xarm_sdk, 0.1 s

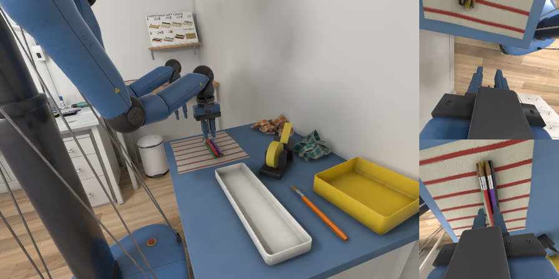R 428 60 63, 0 0 -100, 100 4 0, 20. L 350 291 82, 0 -17 -98, -100 -4 1, 29. Base. Camera 275 -688 397, 18 89 -42, 97 -24 -10
right.set_servo_cartesian([428.3, 59.8, 62.9, 179.8, 0.1, 92.2])
right.set_gripper_position(184)
left.set_servo_cartesian([350.3, 290.5, 82.0, 179.7, -10.0, -87.8])
left.set_gripper_position(265)
base.move(0.0, 0.0, 0.0)

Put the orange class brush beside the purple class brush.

right.set_servo_cartesian([430.4, 38.9, 74.6, 179.9, 0.1, 92.2])
right.set_gripper_position(211)
left.set_servo_cartesian([350.3, 290.4, 82.1, 179.7, -10.0, -87.8])
base.move(-0.1, 0.0, 0.0)
